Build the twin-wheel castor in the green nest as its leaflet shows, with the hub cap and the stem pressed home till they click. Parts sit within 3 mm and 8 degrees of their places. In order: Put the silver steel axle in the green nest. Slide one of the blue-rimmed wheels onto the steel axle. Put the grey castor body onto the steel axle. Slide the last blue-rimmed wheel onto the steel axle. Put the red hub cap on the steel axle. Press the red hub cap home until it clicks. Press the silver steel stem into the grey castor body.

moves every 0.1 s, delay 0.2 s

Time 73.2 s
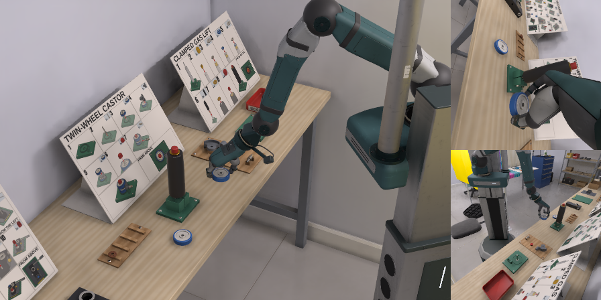C536 R495815662489592537404500470032t515513624i515577625m506544565e560683649

R516499556500512500500
R517500556501511500500
R517500556501511500500
R516500556500511500500
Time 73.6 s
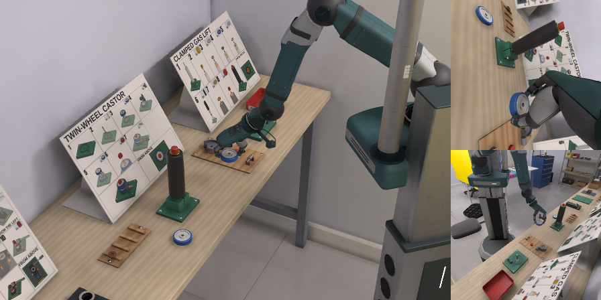C536 R501814685495592538401500487033t515513624i515577625m506544563e563682661

R516500556500511500500
R517499556500511500500
R517499555500511500500
R517500555501510500500
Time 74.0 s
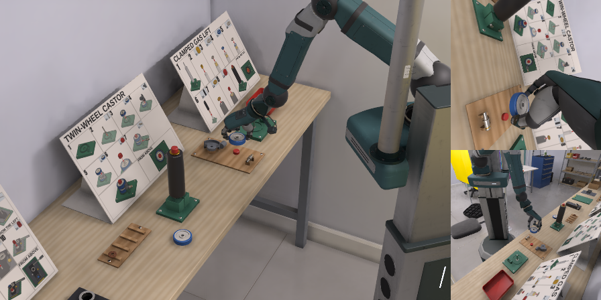C536 R508814708501592538400500504033t515513624i515577625m506545563e567684673

R517500555501510500500
R517500555500510500500
R516501555500509500500
R515503550501508500500
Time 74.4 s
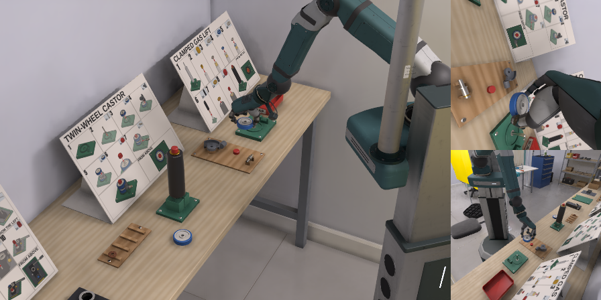C536 R514815730507592538402500519033t515513624i515577625m506545563e572687683

R513504542501507500500
R510508528
R505510515500502500500
R502509506
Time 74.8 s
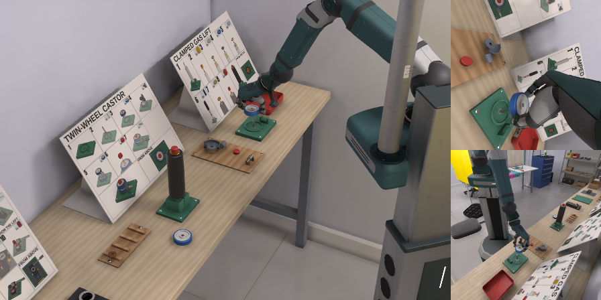C536 R520816751512592536405500531033t515513624i515577625m506545563e577692692

R501506501
R501503500
hold
hold
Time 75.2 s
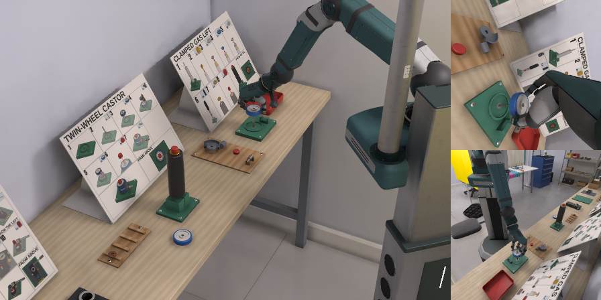C536 R522819755513592536406500533033t515513624i515577625m506545563e577696694

hold
R500501500500501501500
R500503501
R501506501
R501508500
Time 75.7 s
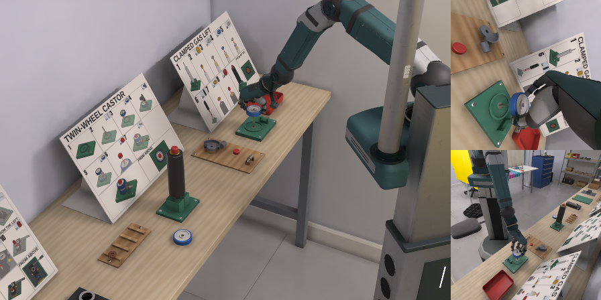C536 R522820755513592536406500533033t515513624i515577625m506545563e577696695

R500510500
R500512500
R500518500
R500523500
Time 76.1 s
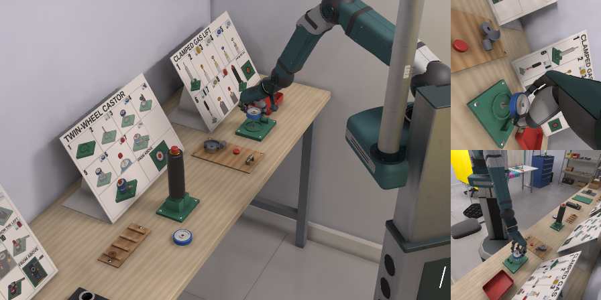C536 R522823755512592536406500534033t515513624i515577625m506545563e576699695

R500521500
R500516500
R500510499
R500505499
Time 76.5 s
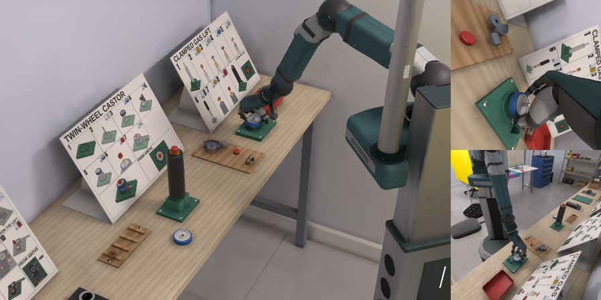C536 R522832755513592536406500534033t515513624i515577625m506545563e575706697

R500502500t502514499
hold
hold
hold
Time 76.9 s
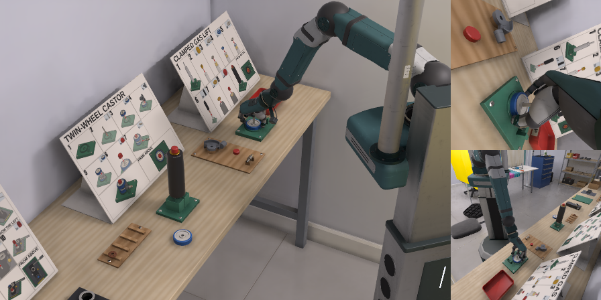C536 R522835755512592536406499534033t515513624i515577625m506545563e575709697

R500500500t501508499i501492499
R500499500t500501500i500499500
Rt500498500i500502500
R500497500t500496500i500504500
R500489500t500493500i500509500m500500502
